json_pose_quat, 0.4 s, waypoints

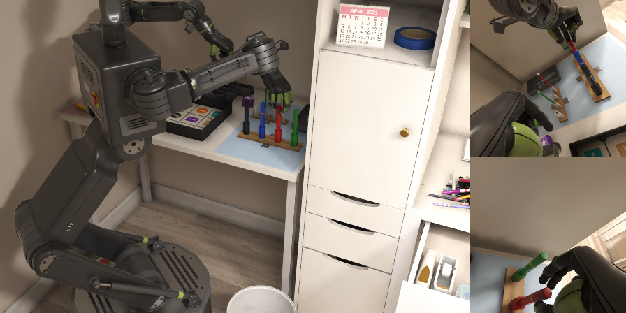R 526 -83 141, 0 0 -100, 13 -99 0, 22, tips 15 28 124, 24 65 125, 6 65 126, -10 40 65, -22 40 59. L 454 184 194, -1 -1 -100, -71 70 0, 8, tips 15 -30 124, 15 -63 125, 7 -43 74, -9 -40 66, -21 -39 59. Base. Camera -402 -1419 1006, 41 73 -55, 87 -49 0
{"right": {"position": [0.526, -0.083, 0.141], "rotation": [0.001, 0.998, 0.064, -0.001], "gripper": 0.022, "thumb": [0.015, 0.028, 0.124], "index": [0.024, 0.065, 0.125], "middle": [0.006, 0.065, 0.126], "ring": [-0.010, 0.040, 0.065], "little": [-0.022, 0.040, 0.059]}, "left": {"position": [0.454, 0.184, 0.194], "rotation": [0.005, 0.385, -0.923, 0.003], "gripper": 0.008, "thumb": [0.015, -0.030, 0.124], "index": [0.015, -0.063, 0.125], "middle": [0.007, -0.043, 0.074], "ring": [-0.009, -0.040, 0.066], "little": [-0.021, -0.039, 0.059]}, "base": [0.000, 0.000, 0.000]}

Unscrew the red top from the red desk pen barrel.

{"right": {"position": [0.525, -0.083, 0.140], "rotation": [0.002, 0.926, -0.377, -0.002], "thumb": [0.014, 0.028, 0.123], "index": [0.024, 0.066, 0.125], "little": [-0.021, 0.039, 0.060]}, "left": {"gripper": 0.007, "thumb": [0.015, -0.030, 0.125], "index": [0.015, -0.064, 0.125], "ring": [-0.010, -0.040, 0.066]}}
